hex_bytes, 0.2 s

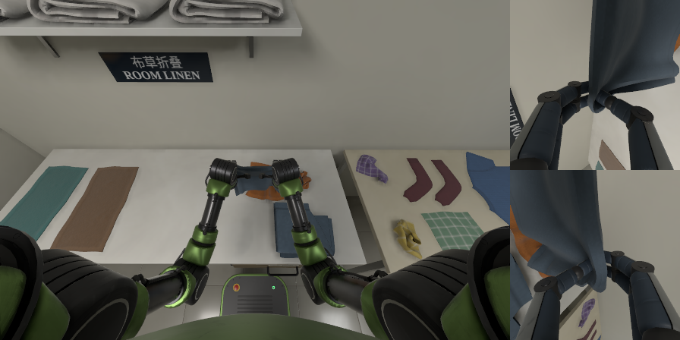R 101 671 479, 0 57 82, 0 -82 57, 4, tips 0 -10 142, 12 11 145, -12 12 145. L -102 672 479, 0 57 82, 0 82 -57, 0, tips 0 7 141, 12 -8 144, -12 -9 144. Base. Head 0 55. Camera 1802, 0 82 57, 100 0 0

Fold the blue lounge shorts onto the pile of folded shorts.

7F27FE7FC800800800FFF80080080080080080080080080080E8007FA800800800FFF80080080080080080080080080074F50C806800800
